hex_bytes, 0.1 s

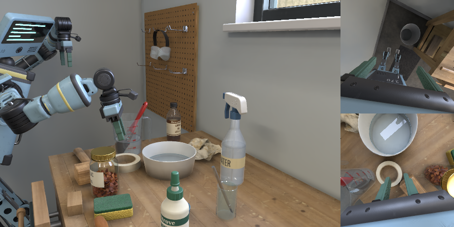R -174 335 976, 23 97 5, 5 4 -100, 35. L -564 138 1582, 0 100 0, 59 0 -81, 110. Camera 480, 0 25 97, 100 0 0

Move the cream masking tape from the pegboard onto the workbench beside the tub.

done
